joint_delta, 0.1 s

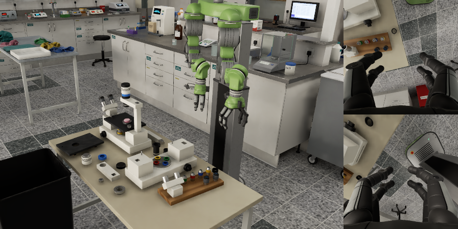R joints -66 -6 76 35 132 132 -34, 268 222 243, 0 0 -100, -62 -78 0, 31, tips 18 -23 146, 18 23 147, -18 23 147, -18 -23 147. L joints 60 -1 84 26 126 140 60, 311 604 301, 0 0 -100, -99 10 0, 81, tips 18 49 147, 18 -49 146, -18 -48 146, -18 48 146. Torso joints 777. Base. Camera 1258 1781 976, -42 -82 -39, -89 45 2

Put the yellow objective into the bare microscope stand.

R500502499498500500500501t500500501i500500500m500500500r500500500 L500503498499500500500501t500500499i500500500m500500500r500500500 B527541517
